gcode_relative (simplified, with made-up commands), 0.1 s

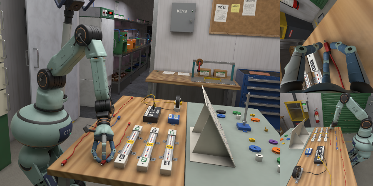R 413 -332 19, 27 -69 -67, -25 62 -74, 24, tips 0 -21 147, 17 10 146, -17 10 146. Base. Camera 754 -1245 561, -21 95 -25, 97 23 5

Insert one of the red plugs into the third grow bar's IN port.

G91 G1 X0.4 Y-1.7 Z-1.7 A0.0 B0.0 C0.0 S25.6
